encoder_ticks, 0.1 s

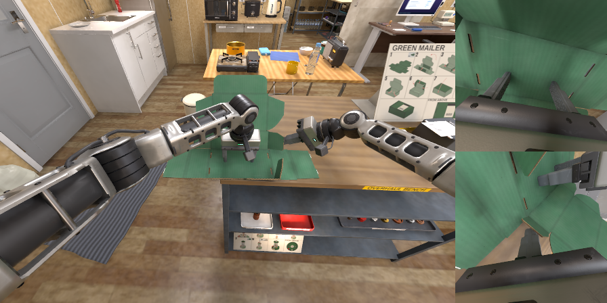R joints 55 47 -65 71 115 -48 9, 576 -198 885, 35 71 -61, 1 65 76, 0. L joints 66 -2 -73 59 54 -87 55, 523 -41 856, 14 0 -99, 3 100 0, 80. Torso joints 427. Base. Head 0 46. Camera 119 -1 1301, 70 0 -71, -1 -100 0
2672,2583,1314,2858,3359,1499,2152,0,2796,2022,1218,2715,2658,1058,2679,80,427,0,0,2048,2043,2568

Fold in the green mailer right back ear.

2678,2597,1296,2938,3320,1535,2232,0,2791,2022,1215,2704,2655,1069,2672,80,426,0,0,2048,2044,2568
